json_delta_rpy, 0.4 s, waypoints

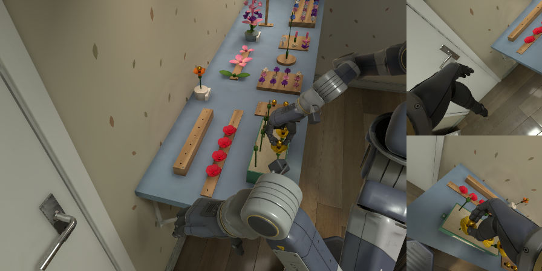R 369 -29 162, -4 3 -100, 97 25 -3, 17, tips 15 30 125, 24 62 126, 6 62 125, -10 41 64, -21 39 57. L 334 422 303, 0 0 -100, -100 0 0, 96, tips 15 12 123, 21 -106 124, 4 -106 125, -13 -107 122, -28 -104 102. Base. Camera 148 676 872, 43 -59 -69, -84 -54 -6

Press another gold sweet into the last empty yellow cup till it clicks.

{"right": {"position": {"x": -0.8, "y": 0.0, "z": -1.4}, "grip": 0.14, "thumb": {"thumb_x": 0.2, "thumb_y": 2.9, "thumb_z": -1.1}, "index": {"index_x": -0.2, "index_y": -0.7, "index_z": -0.7}, "middle": {"middle_x": 0.0, "middle_y": -1.2, "middle_z": 0.4}, "ring": {"ring_x": -0.1, "ring_y": -0.4, "ring_z": 0.5}, "little": {"little_x": 0.3, "little_y": 0.0, "little_z": -0.2}}, "left": {"position": {"x": 0.1, "y": 0.2, "z": -0.1}}}
